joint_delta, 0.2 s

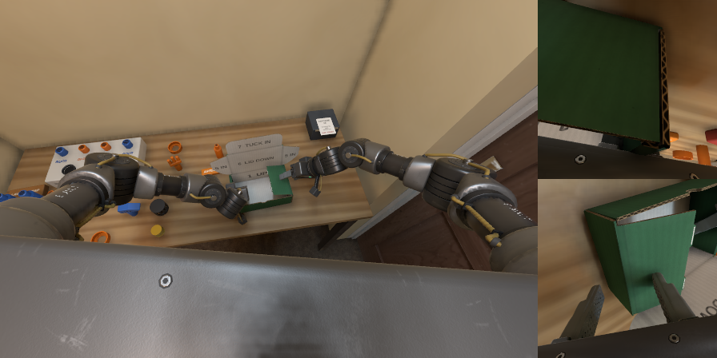R joints 50 21 -86 70 -36 -6 105, 525 -45 81, 13 58 -80, -32 79 52, 59. L joints 46 22 -107 85 -21 -68 138, 476 169 26, 56 16 -81, -28 96 0, 9. Torso joints 917. Base. Head 4 62. Camera 111 3 834, 47 3 -88, 7 -100 0

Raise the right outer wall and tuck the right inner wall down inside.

R491469474554540299507493 L508485451482548495502491 T499 B500500500 E499500
